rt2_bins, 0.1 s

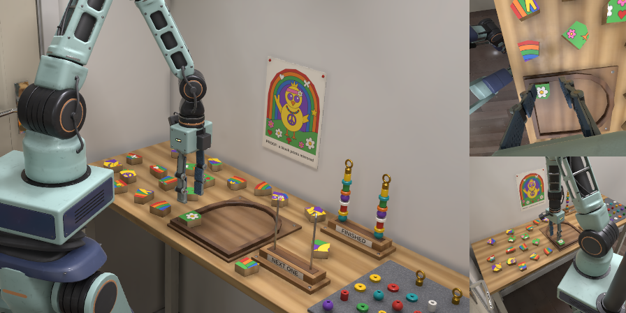R 312 -201 84, 0 -1 -100, 95 -31 0, 52. Base. Camera -1116 -807 848, 87 30 -39, 34 -94 4

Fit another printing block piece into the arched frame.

0 144 135 129 128 128 147 159 128 128 128
